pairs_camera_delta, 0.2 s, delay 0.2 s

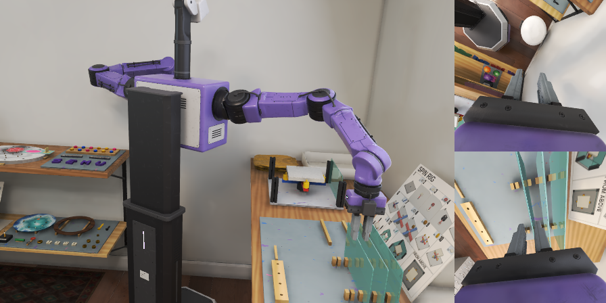R 362 227 1068, -5 96 29, 100 6 -5, 20. L -297 -224 1995, -5 96 29, -23 -29 93, 33. Base. Camera 666, 5 -96 -29

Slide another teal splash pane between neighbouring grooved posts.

R: position x=+5 y=+27 z=+8 rotation rx=+0.0 ry=-0.5 rz=-0.1 grip=+3 | L: position x=+0 y=+0 z=+0 | base forward=+0 left=+0 turn_left=+0.0
